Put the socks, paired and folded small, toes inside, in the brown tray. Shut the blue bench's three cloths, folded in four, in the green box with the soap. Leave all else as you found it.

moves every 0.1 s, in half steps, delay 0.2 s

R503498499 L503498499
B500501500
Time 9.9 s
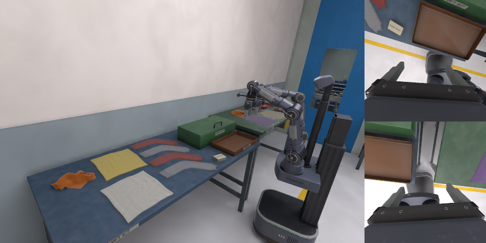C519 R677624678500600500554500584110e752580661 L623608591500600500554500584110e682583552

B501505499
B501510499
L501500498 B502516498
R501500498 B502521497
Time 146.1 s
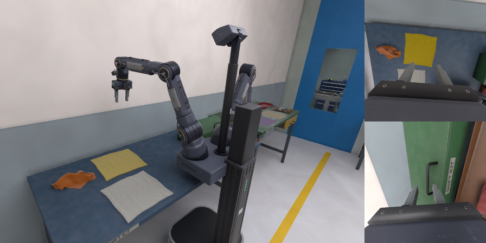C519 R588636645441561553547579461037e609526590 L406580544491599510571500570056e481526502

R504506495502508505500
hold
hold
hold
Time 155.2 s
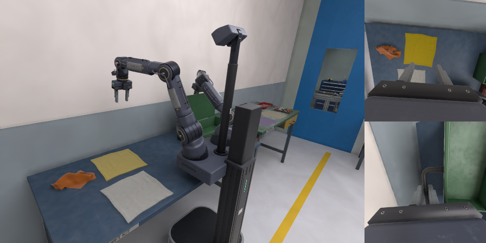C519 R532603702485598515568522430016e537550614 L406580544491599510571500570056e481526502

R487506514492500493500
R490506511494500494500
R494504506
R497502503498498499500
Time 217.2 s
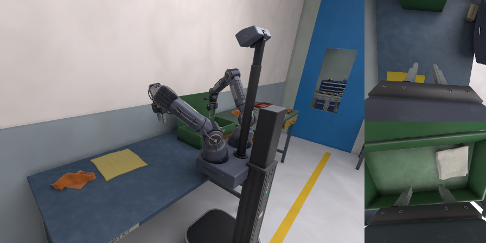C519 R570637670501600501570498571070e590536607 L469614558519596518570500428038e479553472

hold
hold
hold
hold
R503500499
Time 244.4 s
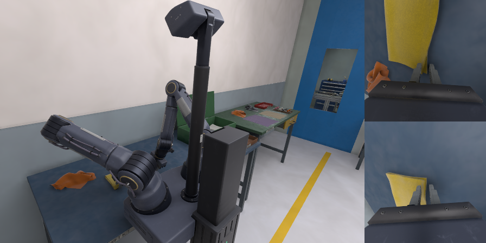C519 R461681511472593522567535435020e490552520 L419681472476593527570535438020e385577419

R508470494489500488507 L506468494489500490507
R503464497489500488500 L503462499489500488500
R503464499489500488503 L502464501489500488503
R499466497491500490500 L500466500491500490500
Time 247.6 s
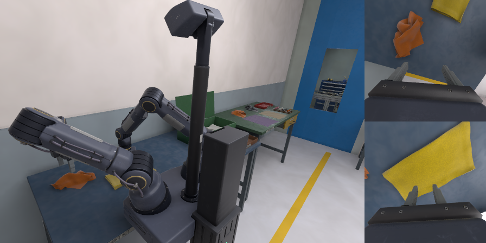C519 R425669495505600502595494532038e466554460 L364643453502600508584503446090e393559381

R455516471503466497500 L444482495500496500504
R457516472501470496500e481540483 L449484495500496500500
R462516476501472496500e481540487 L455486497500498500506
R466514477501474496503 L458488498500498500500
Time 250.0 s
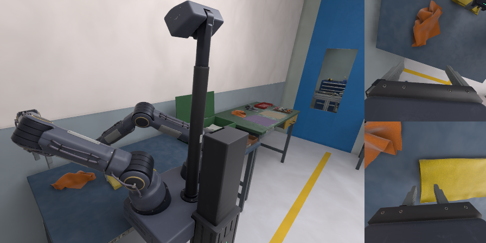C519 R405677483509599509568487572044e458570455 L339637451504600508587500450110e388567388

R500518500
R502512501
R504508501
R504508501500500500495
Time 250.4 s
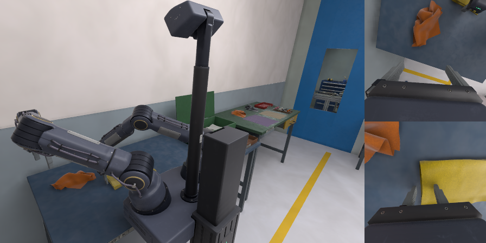C519 R404682483509599509568487572044e456574456 L339637451504600508587500450110e388567388

hold
R505502504503500499491
R507502505503500497500
R508502507505500498485
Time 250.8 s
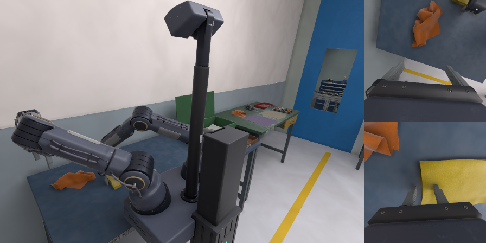C519 R405684483509599509568487572044e456575456 L339637451504600508587500450110e388567388

R509502505503500497500
R509502505503500497495
R509502505504500495500
R507500505506500496495
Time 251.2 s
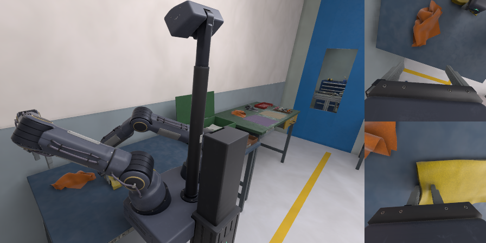C519 R405684484511599512568484572029e456576455 L339637451504600508587500450110e388567388

R509502505506500494500
R507500505506500494496
R507502505506500496500
R507502505503500497495
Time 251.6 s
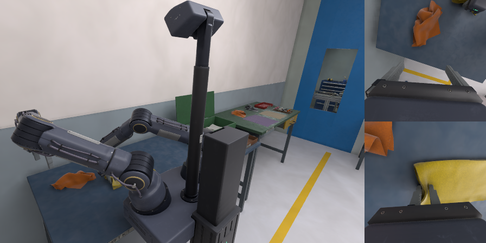C519 R406684485514598515567479571020e455577454 L339637451504600508587500450110e388567388

R509502505
R509504505
hold
hold
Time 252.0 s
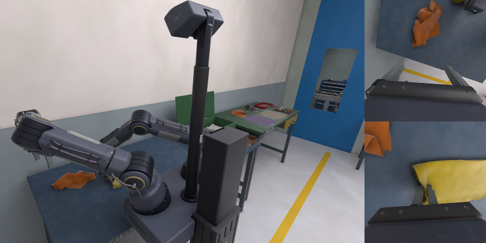C519 R407684486517597517566476571012e455579453 L339637451504600508587500450110e388567388

R506502502500500500494
R506502502500500500494
hold
hold
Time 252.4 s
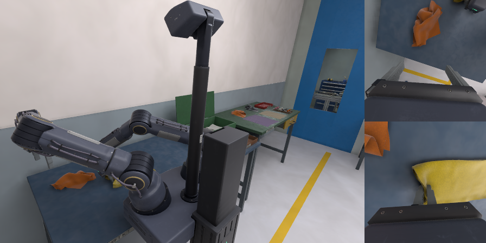C519 R407683486517597517566476571008e455578453 L339637451504600508587500450110e388567388

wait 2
R506492502499500502500
R508478503497500503500
R511462504494500504500
R513450507494500506500
R512444508493500508500
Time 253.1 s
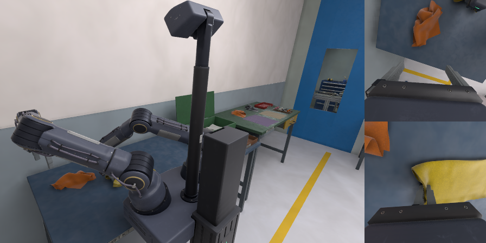C519 R408682487516597517567477571007e456576453 L339637451504600508587500450110e388567388

R513440511494500506500e522450510
R516440514494500506500e524452510
R517436517494500506500
R522432521494500506500
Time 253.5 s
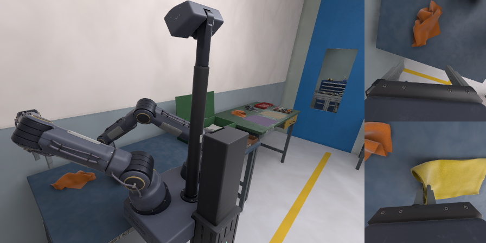C519 R410671488511599512567484572006e460565456 L339637451504600508587500450110e388567388

R527426526494502504500
R532424530494502504500
R531424532494502506500
R533422533494502506500
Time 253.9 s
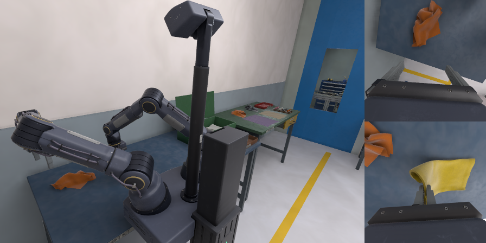C519 R414657492507599508568490572006e467553459 L339637451504600508587500450110e388567388

R533422533494502504500
R534420535494502504500e545456522
R534422535494500504500
R534418537495500507500
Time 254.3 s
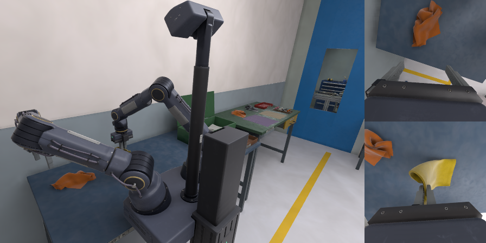C519 R420641499503600503569496572006e478541465 L339637451504600508587500450110e388567388

R537416539497502508500
R539418539498502506500
R540416542498502506500
R540424544498502506500
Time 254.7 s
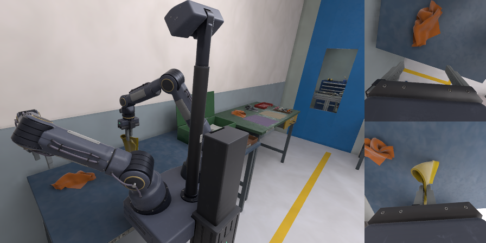C519 R427625507498600500570501571006e489533470 L339637451504600508587500450110e388567388

R543428547498500506500e546480520
R544436549498500506500
R548438551498500506500
R552440556 L506496500
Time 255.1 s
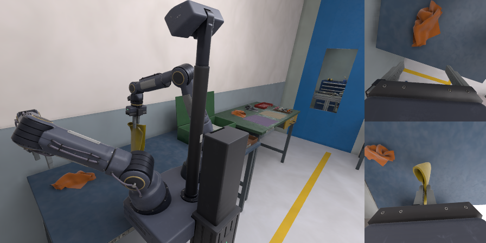C519 R435609516494600499570505571006e501527474 L339637451504600508587500450110e388567388

R555442560499500504500 L510496501
R555446562499500504500 L515494501
R557450562500500506500 L519492500498502499500
R557460560 L523488502
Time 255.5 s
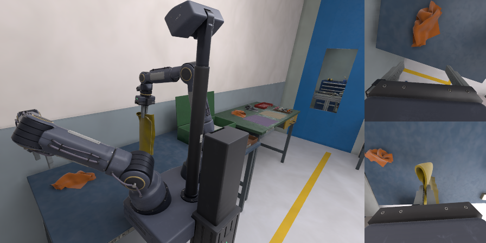C519 R445596527491600498570508571006e510524479 L340637451504600508587500450110e388567387

R557468560499500504500 L527486503500502500500
R555478560e512500521 L531486502502504501500
R557484562499500502500e507502522 L534486501500504500500
R559488563499500502500e508504524 L535484502500504500500
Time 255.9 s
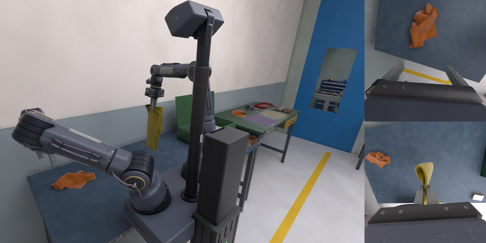C519 R456588540488599498570510571006e518523485 L344635452504600507586500449110e389564386

R560488565499500504500e509506529 L537484502500504500500
R560488564e505506529 L537482502500504500500
R560488564499500502500e500508530 L535482502
R559490563499500502500e495510532 L535484504500504500500
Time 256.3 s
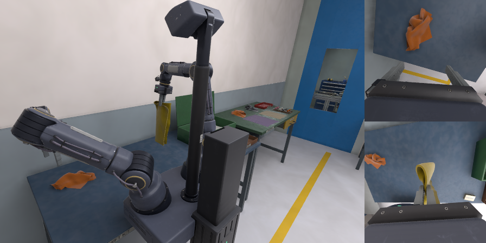C519 R468585553486599497570512571006e520523490 L350632452504600508584500446110e392560384

R552492558 L533486503
R549494553499500502500 L531486502500504500500
R544496545 L527488501e506494494
R536496536 L523490500
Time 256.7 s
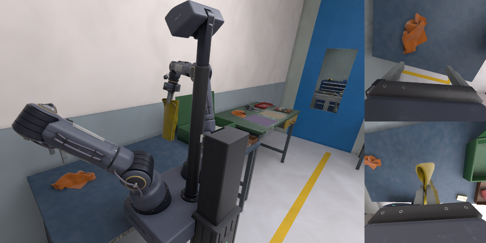C519 R480583566485599496569513571006e520525497 L357629453504600507583500444110e395556382

R528496529 L518492498500502500500
R516498514 L511494500
R507498505
hold
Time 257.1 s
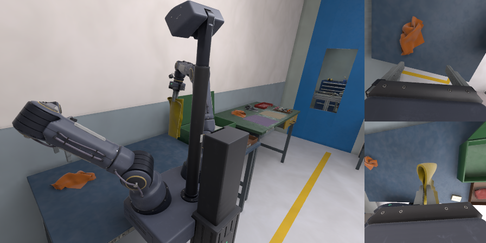C519 R487582574485599496569514571006e520527502 L362627453504600507582501443110e397554381

hold
R503500499499500502500 L503498499
hold
hold
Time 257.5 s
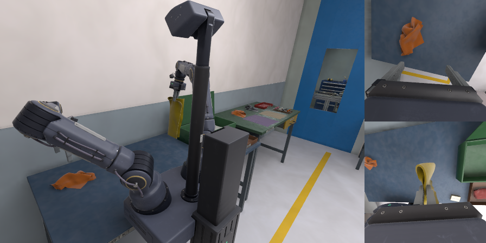C519 R488582575485599496569514571006e519527502 L362627453505600507582501443110e397554381

hold
hold
hold
hold
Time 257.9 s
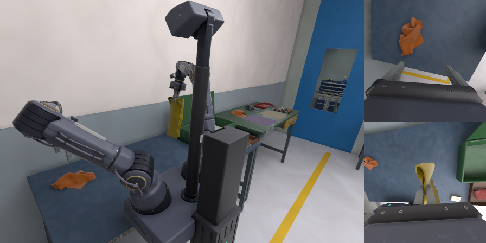C519 R488582575484599496569514571006e520527502 L362627453505600507582500443110e397554381

hold
hold
hold
hold
